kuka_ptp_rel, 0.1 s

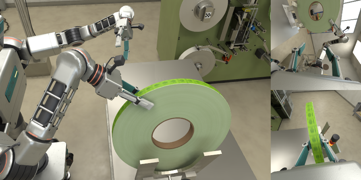R joints 120 45 -72 81 -148 111 -9, 690 -387 1479, 80 -10 -59, -1 -99 16, 30. L joints 93 11 -41 37 -93 115 -26, 654 34 1395, -20 -95 -23, -35 -15 92, 88. Torso joints 345. Camera 562 -918 2045, 12 71 -69, 99 -15 2

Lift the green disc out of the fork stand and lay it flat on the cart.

R: PTP_REL {A1 2.18, A2 -2.11, A3 -4.41, A4 1.53, A5 -0.42, A6 0.16, A7 1.93}
R: GRIP(19.8)
L: PTP_REL {A1 -0.97, A2 0.59, A3 0.61, A4 2.48, A5 -0.51, A6 -2.73, A7 3.60}
